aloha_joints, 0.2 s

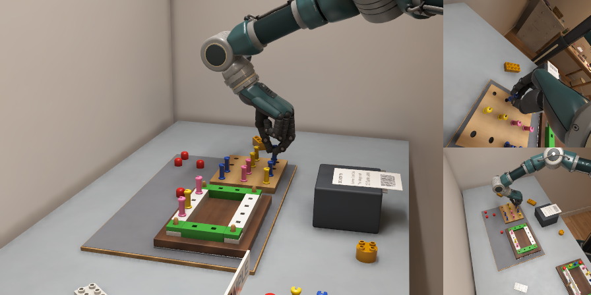R joints 55 103 -101 49 123 -101 173, 56 -697 69, 0 1 -100, -56 83 0, 0, tips 14 39 124, 24 56 125, 6 53 124, -10 40 61, -21 40 55. Torso joints 668. Base. Camera 829 74 443, -60 -73 -33, -77 64 0
[0.967, 1.795, -1.756, 0.852, 2.153, -1.756, 3.020, 0.00, 0.014, 0.039, 0.124, 0.024, 0.056, 0.125, 0.006, 0.053, 0.124, -0.010, 0.040, 0.061, -0.021, 0.040, 0.055, 0.668, 0.000, 0.000, 0.000]

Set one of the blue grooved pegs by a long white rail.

[0.798, 1.851, -1.560, 0.912, 2.146, -1.794, 3.014, 0.00, 0.016, 0.043, 0.123, 0.022, 0.052, 0.124, 0.006, 0.052, 0.124, -0.010, 0.041, 0.059, -0.021, 0.041, 0.053, 0.669, 0.000, 0.000, 0.000]
